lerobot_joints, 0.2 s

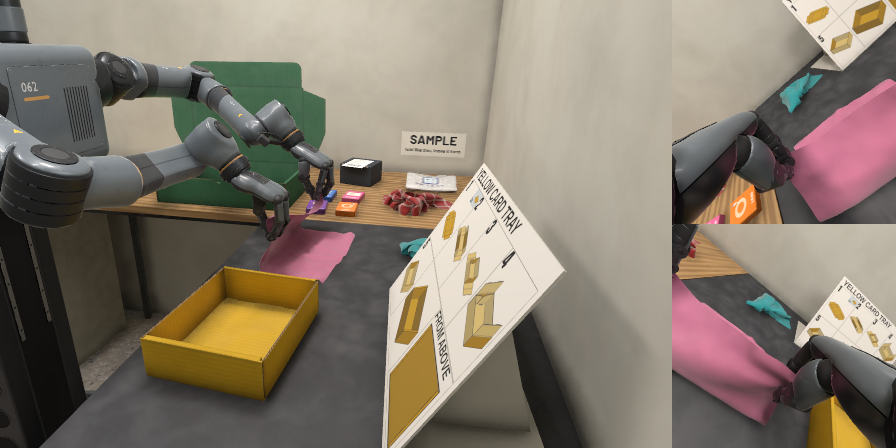R joints 62 34 -78 112 25 -89 95, 536 43 93, 7 -1 -100, 100 -5 7, 0, tips 16 35 125, 24 49 124, 6 48 125, -13 48 121. L joints 35 83 -53 120 42 -46 58, 581 277 103, 7 -1 -100, -99 12 -7, 0, tips 16 -36 122, 23 -46 123, 6 -49 124, -13 -48 121. Torso joints 632. Base. Camera 803 -809 444, -15 92 -35, 99 16 1
{"right_j1.pos": 62.2, "right_j2.pos": 33.6, "right_j3.pos": -78.1, "right_j4.pos": 111.9, "right_j5.pos": 25.3, "right_j6.pos": -88.6, "right_j7.pos": 95.3, "right_grip.pos": 0, "right_thumb_x.pos": 16.1, "right_thumb_y.pos": 35.0, "right_thumb_z.pos": 124.5, "right_index_x.pos": 23.6, "right_index_y.pos": 48.9, "right_index_z.pos": 124.3, "right_middle_x.pos": 5.6, "right_middle_y.pos": 48.1, "right_middle_z.pos": 125.3, "right_ring_x.pos": -12.6, "right_ring_y.pos": 47.6, "right_ring_z.pos": 121.3, "left_j1.pos": 34.7, "left_j2.pos": 83.1, "left_j3.pos": -53.2, "left_j4.pos": 120.3, "left_j5.pos": 41.5, "left_j6.pos": -45.9, "left_j7.pos": 58.1, "left_grip.pos": 0, "left_thumb_x.pos": 15.8, "left_thumb_y.pos": -36.4, "left_thumb_z.pos": 122.3, "left_index_x.pos": 23.3, "left_index_y.pos": -45.6, "left_index_z.pos": 123.2, "left_middle_x.pos": 5.6, "left_middle_y.pos": -49.1, "left_middle_z.pos": 124.2, "left_ring_x.pos": -12.6, "left_ring_y.pos": -47.8, "left_ring_z.pos": 121.1, "t1.pos": 631.9, "forward.pos": 0.0, "left.pos": 0.0, "turn_left.pos": 0.0}

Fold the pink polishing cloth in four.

{"right_j1.pos": 63.2, "right_j2.pos": 33.1, "right_j3.pos": -78.2, "right_j4.pos": 107.5, "right_j5.pos": 27.3, "right_j6.pos": -85.6, "right_j7.pos": 94.0, "right_grip.pos": 0, "right_thumb_x.pos": 18.5, "right_thumb_y.pos": 52.5, "right_thumb_z.pos": 118.7, "right_index_x.pos": 22.7, "right_index_y.pos": 40.9, "right_index_z.pos": 120.7, "right_middle_x.pos": 5.6, "right_middle_y.pos": 44.0, "right_middle_z.pos": 123.0, "right_ring_x.pos": -12.7, "right_ring_y.pos": 48.4, "right_ring_z.pos": 121.2, "left_j1.pos": 38.8, "left_j2.pos": 77.8, "left_j3.pos": -55.1, "left_j4.pos": 114.1, "left_j5.pos": 45.3, "left_j6.pos": -47.4, "left_j7.pos": 53.1, "left_grip.pos": 0, "left_thumb_x.pos": 18.0, "left_thumb_y.pos": -45.3, "left_thumb_z.pos": 119.5, "left_index_x.pos": 22.6, "left_index_y.pos": -40.8, "left_index_z.pos": 121.4, "left_middle_x.pos": 5.6, "left_middle_y.pos": -46.7, "left_middle_z.pos": 122.8, "left_ring_x.pos": -13.2, "left_ring_y.pos": -48.5, "left_ring_z.pos": 121.1, "t1.pos": 633.1, "forward.pos": 0.0, "left.pos": 0.0, "turn_left.pos": 0.0}
